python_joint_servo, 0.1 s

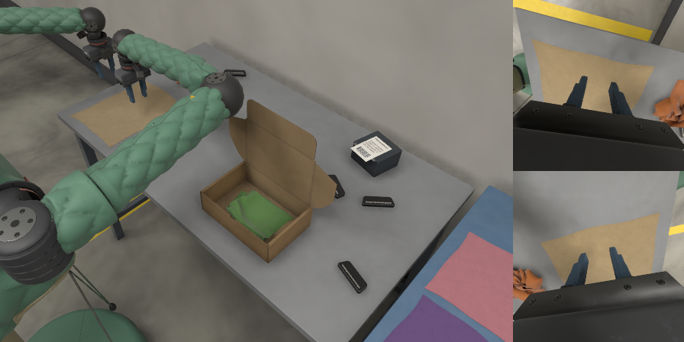R joints 96 0 -97 91 96 -82 0, 659 292 125, 0 0 -100, -100 1 0, 40. L joints 105 76 -108 113 92 -85 -55, 667 503 125, 0 0 -100, 100 -2 0, 40. Torso joints 618. Base. Camera 25 -889 1052, 51 48 -72, 69 -72 1
right.servo_j([1.676, 0.006, -1.697, 1.583, 1.668, -1.440, 0.002])
right.gripper.move(0.040)
left.servo_j([1.841, 1.330, -1.892, 1.966, 1.601, -1.485, -0.961])
left.gripper.move(0.040)
torso.move(0.618)
base.move(0.000, 0.000, 0.000)

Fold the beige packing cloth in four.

right.servo_j([1.668, 0.007, -1.702, 1.580, 1.662, -1.437, -0.010])
left.servo_j([1.832, 1.328, -1.894, 1.964, 1.596, -1.476, -0.962])
